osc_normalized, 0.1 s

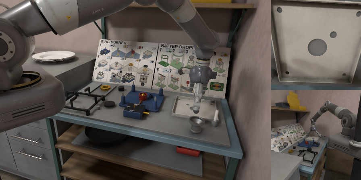R 742 -162 841, 0 0 -100, 86 51 0, 152, tips 0 -118 157, 30 119 160, 0 118 161, -30 112 166. Base. Camera -9 -561 1231, 61 68 -39, 75 -66 2

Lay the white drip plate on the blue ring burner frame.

[0.000, 0.000, 0.000, 0.000, 0.000, 0.000, -1.00, 0.000, 0.000, 0.000, 0.000, 0.000, 0.000, 0.000, 0.000, 0.000, 0.000, 0.019, -0.021, 0.000, 0.000, 0.000]
